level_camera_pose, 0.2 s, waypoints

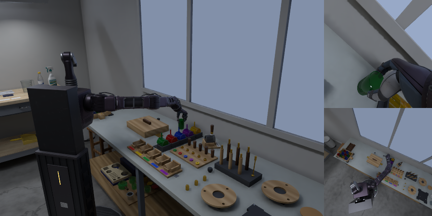R 134 648 1665, 0 100 0, 79 0 61, 40, tips 13 11 105, 20 64 106, 5 63 105, -9 35 47, -18 35 43. Base. Camera 732, -1 31 95, 100 2 0
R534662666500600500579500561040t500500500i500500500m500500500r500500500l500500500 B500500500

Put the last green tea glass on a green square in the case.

R525657673500600500574500568025t502514498i498493499m500495499
